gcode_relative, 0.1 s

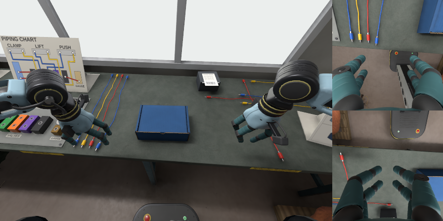R 349 -265 181, 0 0 -100, 0 100 0, 23, tips 19 -20 131, 19 19 131, -19 19 131, -19 -19 131. L 351 257 160, 0 0 -100, 0 -100 0, 93, tips 19 54 131, 19 -55 131, -19 -55 131, -19 55 131. Base. Head 0 51. Camera 129 0 577, 63 0 -77, 0 -100 0

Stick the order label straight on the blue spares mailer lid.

T1 G91 G1 X4.3 Y0.0 Z-0.9 A0.7 B-0.9 C-1.8 S22.8
